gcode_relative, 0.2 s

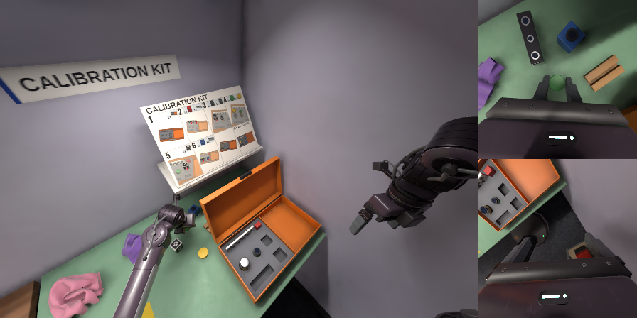R 302 -413 323, 0 0 -100, 0 -100 0, 110. L 536 165 58, 34 0 -94, -2 -100 0, 32. Base. Head -9 39. Camera 139 -15 740, 77 -12 -63, -15 -99 0

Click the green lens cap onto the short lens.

T2 G91 G1 X-19.6 Y-2.2 Z13.5 A-0.2 B-1.5 C0.0 S0.4
